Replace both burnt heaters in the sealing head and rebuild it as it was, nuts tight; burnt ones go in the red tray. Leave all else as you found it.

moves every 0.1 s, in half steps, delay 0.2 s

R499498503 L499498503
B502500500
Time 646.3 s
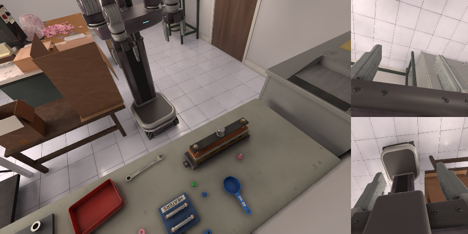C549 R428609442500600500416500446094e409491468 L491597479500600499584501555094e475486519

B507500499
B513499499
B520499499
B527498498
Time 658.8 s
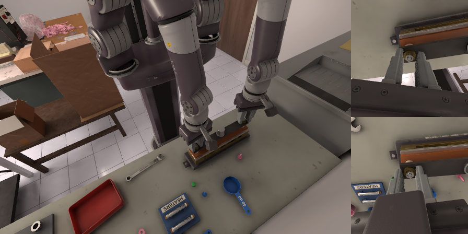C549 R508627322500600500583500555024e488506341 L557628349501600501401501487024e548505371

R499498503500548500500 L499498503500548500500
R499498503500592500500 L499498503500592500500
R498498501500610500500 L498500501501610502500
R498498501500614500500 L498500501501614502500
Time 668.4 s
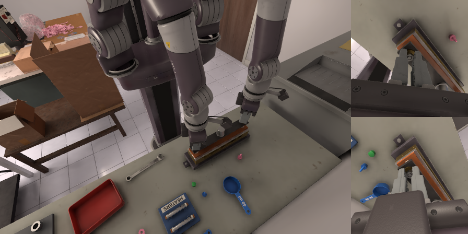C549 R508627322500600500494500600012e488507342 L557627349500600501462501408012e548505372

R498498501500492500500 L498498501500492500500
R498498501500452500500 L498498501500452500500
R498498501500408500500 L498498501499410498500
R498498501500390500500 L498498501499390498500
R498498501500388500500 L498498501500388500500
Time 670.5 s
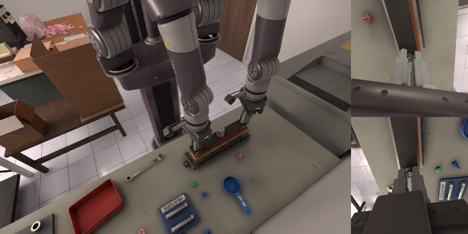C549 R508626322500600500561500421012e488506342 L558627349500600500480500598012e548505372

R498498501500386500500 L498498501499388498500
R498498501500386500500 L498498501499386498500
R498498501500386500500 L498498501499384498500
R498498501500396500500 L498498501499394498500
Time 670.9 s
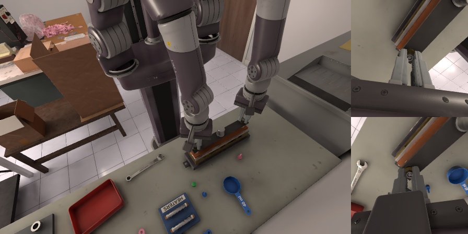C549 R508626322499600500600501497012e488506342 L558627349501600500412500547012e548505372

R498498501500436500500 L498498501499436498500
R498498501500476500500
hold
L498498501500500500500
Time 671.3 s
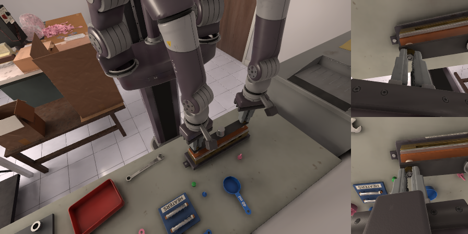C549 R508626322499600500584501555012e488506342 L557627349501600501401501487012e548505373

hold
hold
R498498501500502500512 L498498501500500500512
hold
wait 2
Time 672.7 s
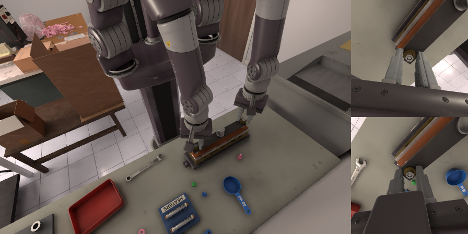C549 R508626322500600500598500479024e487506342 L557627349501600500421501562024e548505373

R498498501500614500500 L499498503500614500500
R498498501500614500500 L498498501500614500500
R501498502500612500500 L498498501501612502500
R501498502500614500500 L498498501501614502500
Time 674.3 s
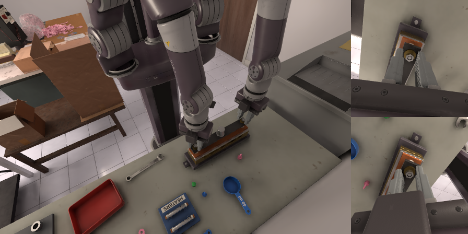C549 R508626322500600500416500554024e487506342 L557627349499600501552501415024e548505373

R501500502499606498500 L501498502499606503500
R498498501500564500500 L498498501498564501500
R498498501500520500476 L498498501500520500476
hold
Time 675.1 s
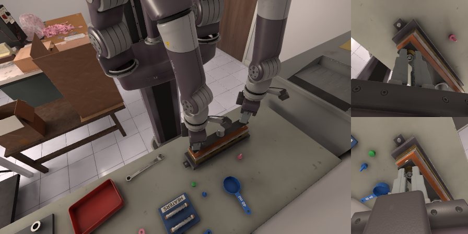C549 R508626322500600500494500600012e487506342 L557627349499600501462501408012e548505373

R498498501500410500500 L498498501500410500500
R498498501500390500500 L498498501500390500500
R499498503500386500500 L498498501499386498500
R499498503500386500500 L498498501499386498500
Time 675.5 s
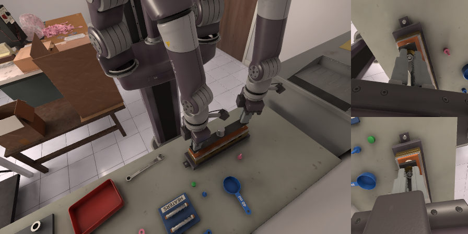C549 R508626322500600500449500586012e487506342 L557627349499600501507501400012e548505373

R499498503500388500500 L498498501500388500500
R499498503500388500500 L498498501500388500500
R499498503502388499500 L498498501500388500500
R499498503502388499500 L498498501500388500500
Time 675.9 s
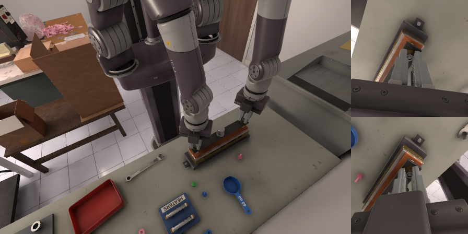C549 R508626322500600500401500516012e487506342 L557627349499600500582501442012e549505373

R499498503500388500500 L498498501499388498500
R499498503500386500500 L498498501499386498500
R498498501500386500500 L498498501500386500500
R498498501500388500500 L498498501500388500500
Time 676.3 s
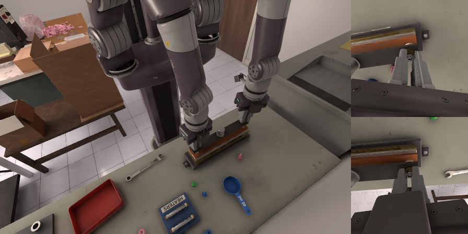C549 R508626322500600500424500435012e487506342 L558627349500600500597500525012e548505373

R498498501500386500500 L498498501500386500500
R498498501500386500500 L498498501499386498500
R498498501500386500500 L498498501499386498500
R498498501500386500500 L498498501499386498500
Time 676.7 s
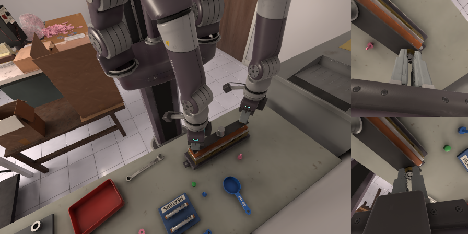C549 R508626322500600500501500400012e487506342 L558627349500600500543500590012e548505373

R498498501500388500500 L498498501500388500500
R498498501500386500500 L498498501497386499500
R498498501500386500500 L498498501499386498500
R498498501500388500500 L498498501500388500500
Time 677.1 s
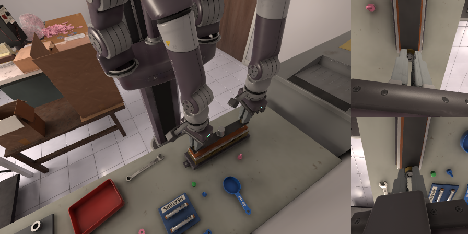C549 R508626322500600500577500437012e487506342 L558627349500600500458500591012e548505373

R498498501500386500500 L498498501499386498500
R498498501500386500500 L498498501499386498500
R498498501500396500500e498500501 L498498501499396498500e502498495
R498498501500436500500 L498498501499436498500
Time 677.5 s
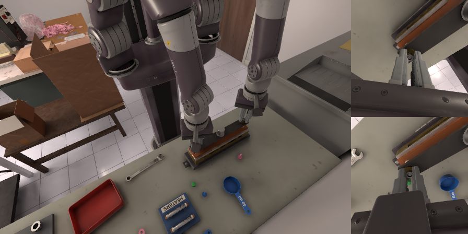C549 R508626322500600500598500519012e487506342 L558627349501600501404501526012e548505373

R498498501500478500500 L498498501500478500500
hold
hold
R498498501500500500512 L498498501499500498512
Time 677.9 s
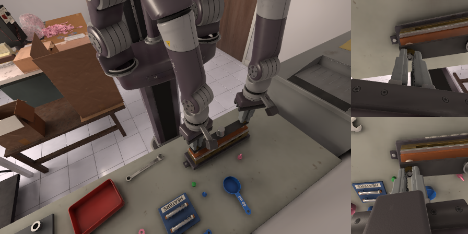C549 R508626322499600500583501555012e487506342 L558627349500600501401500487012e548505372

hold
hold
hold
R499498503500508500500 L499498503500510500500
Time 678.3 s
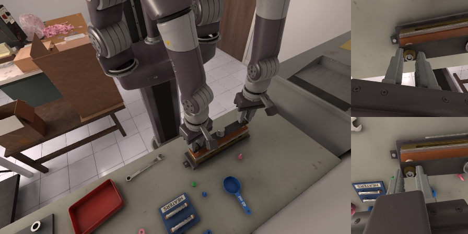C549 R508626322500600500583500555024e487506342 L557627349501600501401501487024e548505372

R499498503500548500500 L499498503501550502500
R499498503500592500500 L499498503501590502500
R499498503500610500500 L501500502498608501500
R498498501500614500500 L500500500498614501500
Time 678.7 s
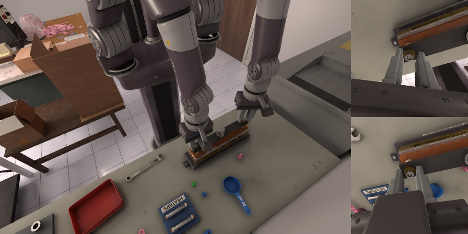C549 R508626322500600500595500532024e487506342 L557627349501600501401501513024e548505372

R498500501498612501500 L498498501500612500500
R499500503498614501500 L498498501500614500500
R499498503500614500500 L498498501501616502500
R498498501500614500500 L499498503501616502500
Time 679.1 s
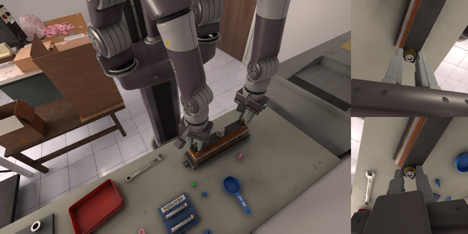C549 R508626322500600500586500449024e487506342 L558627349501600499445501584024e548504372

R500498500500614500500 L499498503500614500500
R501498502500612500500 L498498501500612500500
R499498503500612500500 L498498501501612502500
R498498501500614500500 L498498501501614502500
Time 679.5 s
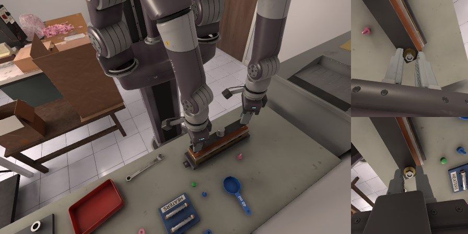C549 R508626322500600500516500401024e487506342 L558627349500600499530501595024e548504372

R498500501500616500500 L499500503500614500500
R499500503500612500500 L499500503500612500500
R499498503498612501500 L498498501500612500500
R498498501498612501500 L498498501500612500500
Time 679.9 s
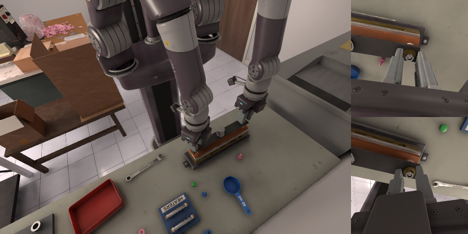C549 R508626322500600500434500425024e487506342 L557627349500600500592501538024e549505372

R499498503500614500500 L499498503501614502500
R499498503500612500500 L499498503501614502500
R498498501499614498500 L499498503500614500500
R498498501499614498500 L499498503498614501500
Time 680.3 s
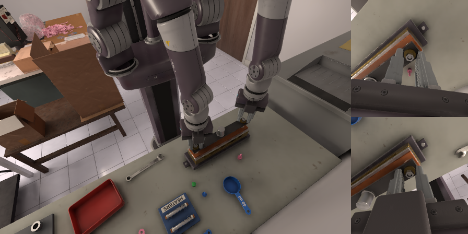C549 R508626322500600500400500502024e487506342 L557627349499600500589501454024e549505372

R499498503500614500500 L498498501498614501500
R499498503500614500500 L498498501500612500500
R498500501500614500500 L499498503500614500500
R498500501500604500500 L499498503500604500500
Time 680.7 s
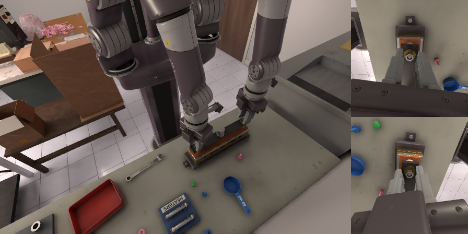C549 R508626322500600500438500578024e487506342 L557627349499600500522500402024e549505373

R501498502500564500500 L501498502500564500500
R501498502500522500476 L500498500500522500476
L498500501
R498498501
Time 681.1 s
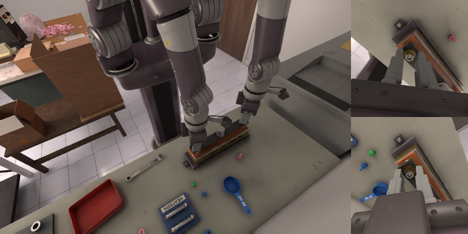C549 R508626322500600500494500600024e487506342 L558627349500600501461501408024e548505372

hold
R498498501498492501500 L498500501500492500500
R498498501500452500500 L498500501500452500500
R498498501500408500500 L498498501500408500500
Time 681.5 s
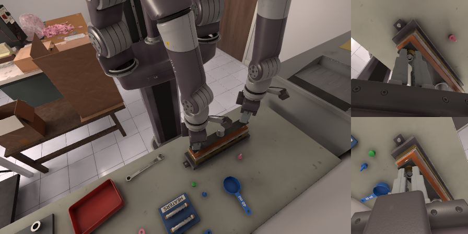C549 R508626322500600500493500600012e487506342 L558627349500600501462501407012e548505372

R498498501500388500500 L498498501500388500500
R498498501500386500500 L498498501499386498500
R498498501500388500500 L498498501499388498500
R498498501500386500500 L498498501500386500500
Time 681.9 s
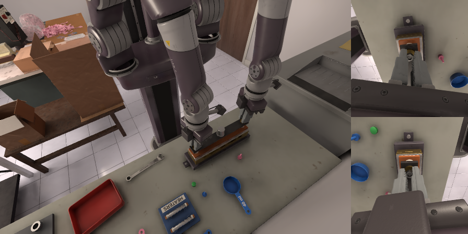C549 R508626322500600500432500573012e487506342 L558627349499600500529501404012e549505373

R498498501500386500500 L498498501500386500500
R498498501500388500500 L498498501500388500500
R498498501500388500500 L498498501500388500500
R498498501500386500500 L498498501500386500500
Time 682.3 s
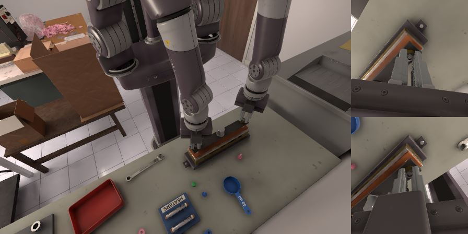C549 R508626322500600500400500495012e487506342 L558627349499600500592501461012e549504373

R498498501500388500500 L498498501500388500500
R498498501500386500500 L498498501499386498500
R498498501500388500500 L498498501499388498500
R498498501500388500500 L498498501500388500500
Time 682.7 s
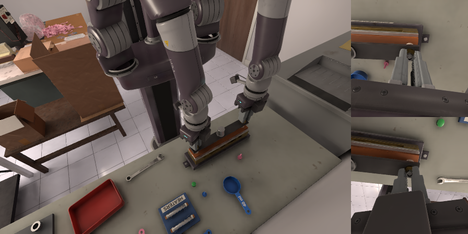C549 R508626322501600500440500420012e487506342 L557627349499600499589501546012e549504373

R498498501500388500500 L498498501500388500500
R498498501500386500500 L498498501500386500500
R499498503498386501500 L498498501499386498500
R499498503498386501500 L498498501499386498500
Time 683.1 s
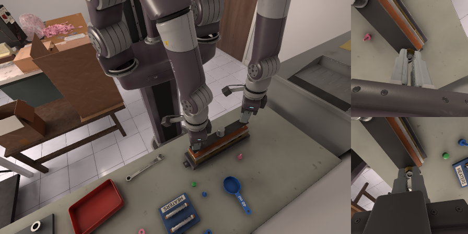C549 R508626322500600501522501403012e487506342 L557627349500600500523500597012e548504373

R499498503500386500500 L498498501499386498500
R499498503500386500500 L498498501499386498500
R499498503500388500500 L498498501497388499500
R498498501502386499500 L498498501497386499500
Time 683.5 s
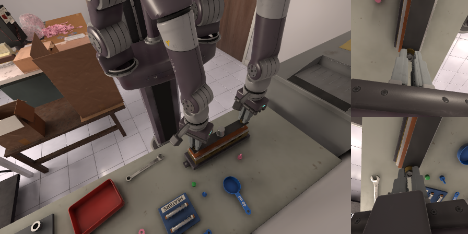C549 R508626322500600500589500454012e487506342 L557627349501600500440500580012e548504373

R498498501502388499500 L499498503500388500500
R498498501500396500500 L499498503500394500500
R499496503500436500500 L499496503499436498500
R499494503500478500500 L498494501500480500500
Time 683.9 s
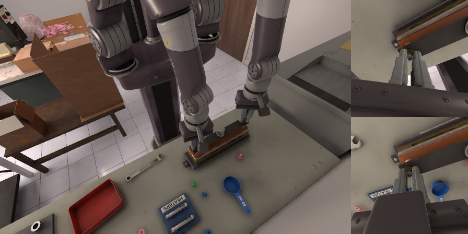C549 R508626322500600500592500539012e487506342 L558626349500600500400500506012e548504373

L498496501500496500500
hold
hold
hold
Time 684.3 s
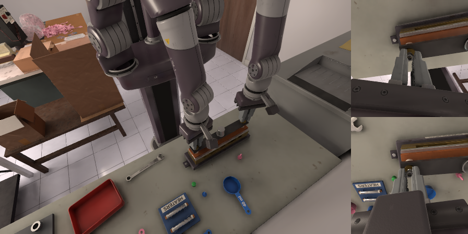C549 R508625322499600500583500555012e487506342 L557626349501600500401501487012e548504373

R498486501499502498500 L501488502500502500500
R496476499499508498500 L500480500500506500500
R490482491500526500500 L503482490500518500500
R483492483501548502500 L508488480500534500500
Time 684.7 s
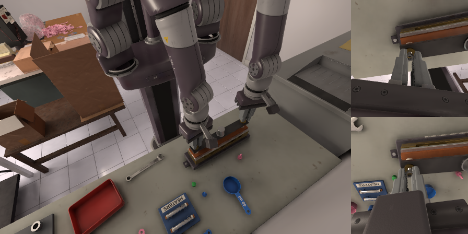C549 R508623322500600500584500554012e486505343 L558624348501600500401501488012e548503374

R477498472500572500500 L518496466500554500500
R471500466498590501500 L523502456500570500500
R468502465498600501500 L524502449500582500500
R468502465500602500500 L526502448500588500500
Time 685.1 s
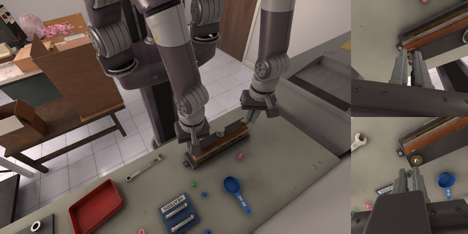C549 R504622317500600500599500513012e483503341 L561623343500600500402500521012e548503373

R466500465500602500500 L526504453500584500500
R468502465498598501500 L521508458498572501500
R472512470499584503500 L515524469498554501500
R479528478501562502500 L510544481498534501500
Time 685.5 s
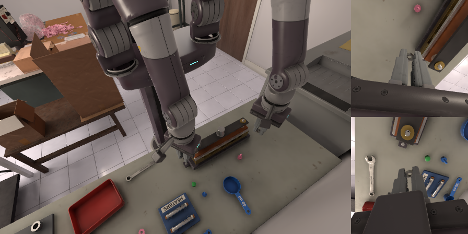C549 R497623309500600500579500439012e479504336 L566624331501600501434500575012e551509368

R488556489500538500500 L506570492499516498500
R495580498498516501500 L502588499499504498500
R498590501 L499586503
R499590504499500498500 L499572503
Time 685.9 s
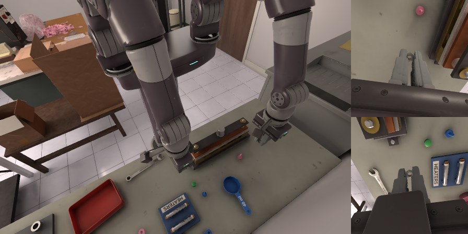C549 R493632304500600501548501412012e478511329 L568637327501600501452500588012e554519363

R498568505 L497552503
R497544503497500499500 L498532505498500501500
R499526503 L497518503
R499514504 L499512503
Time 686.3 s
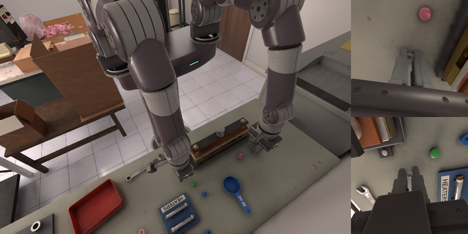C549 R493650304500600501547501412012e481526324 L568651327501600500452500588012e555532359

R499506503
hold
hold
R501500502500500500514 L499500503500500500514
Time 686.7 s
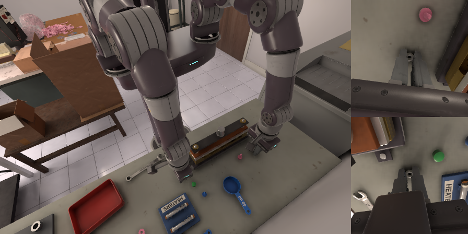C549 R493653304500600500547500412012e482530323 L568654327500600500453501588012e556535359

hold
hold
hold
R498496501 L499492503
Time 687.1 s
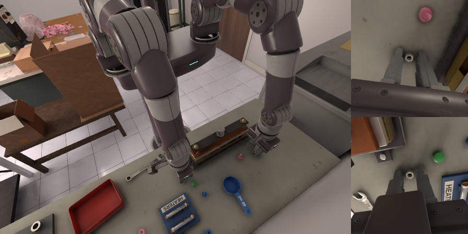C549 R493653304500600500547500412026e482530323 L568654327500600500452500588026e556535359

R498492501 L499480503
R499484503 L500456500
R499478503 L500430500
R499468503 L501406502
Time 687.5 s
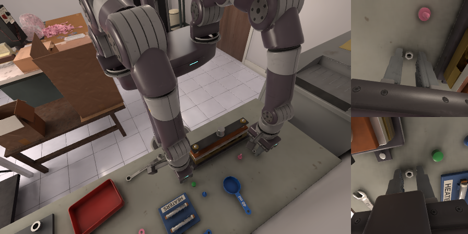C549 R493652304500600500547500412026e482530323 L568651327500600499452501588026e555533359

R500460500 L499394503
R500452500 L494396502
R501444502 L489408504502500499500
R499438503 L469434509502500499540
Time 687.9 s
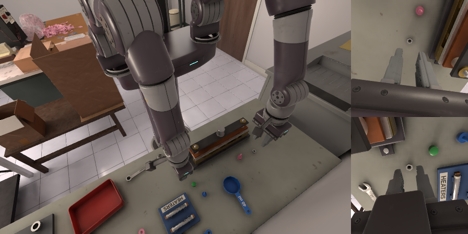C549 R493645304500600500547500412026e481524325 L568630327500600499453501588026e553518364

R498436501 L443462514502500499540
R500440500 L417482519500500500540
R498446501 L399492521500500500518
R495452504 L394498525
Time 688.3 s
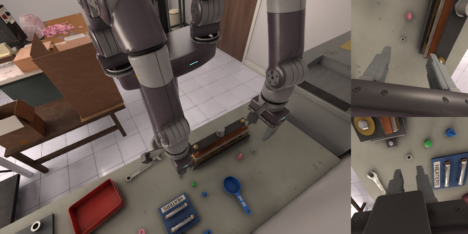C549 R493631304500600500547500412026e478513329 L559618329501600499453501588074e547506369

R488462508 L404500523501500502500
R483470512500500500529 L424512519
R476480517 L451532511
R474488518 L475552507
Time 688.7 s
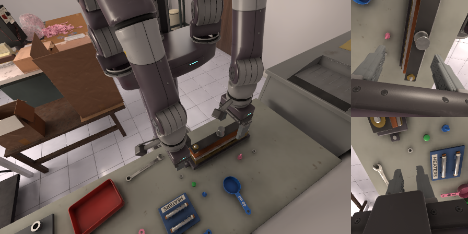C549 R491622305500600500547500412026e475504333 L538618334502600500453501588082e534501370

R476494517 L491570503
R481498513 L499566503
R486498509 L501546502
R494498506 L499524503
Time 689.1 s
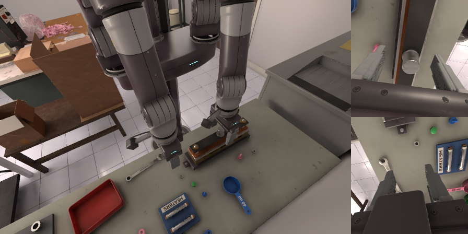C549 R486620309500600500547500412055e471501335 L533631335501600500452500588082e531509365

R498498505 L499508503
hold
hold
hold
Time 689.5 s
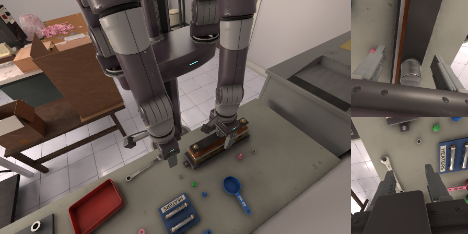C549 R484620309500600500547500412055e470500335 L533636335501600500452501588082e531515362

hold
hold
R501498504 L501498504
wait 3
L499502503
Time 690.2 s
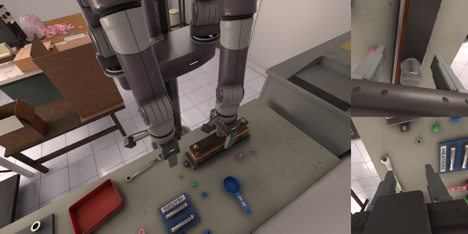C549 R485620309500600500547500412055e470500335 L533636335501600500453501588082e531514362

L499504503
L497506503
L496506501
L498508501
L501508502
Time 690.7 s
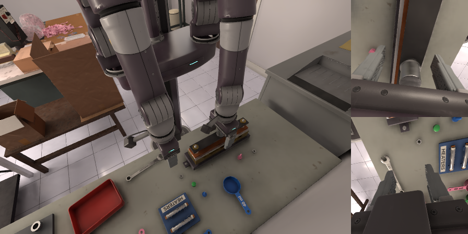C549 R485620309500600500547500412055e470500335 L533637335501600500452500588082e531515362

L501508502
L499508503
L499508503
L501506502
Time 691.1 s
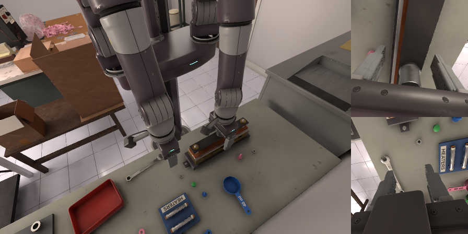C549 R485620309500600500547500412055e470500335 L532639335501600500452501588082e531517361

L501504502
hold
hold
L499498503500498500460
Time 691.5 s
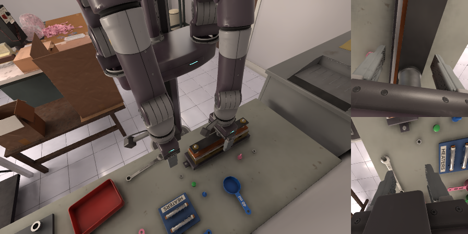C549 R485620309500600500547500412055e470500335 L532641335501600500452501588082e531519360

L501498502500498500460
L501498502500500500460
L501500502498500501490
L501500502498500501490
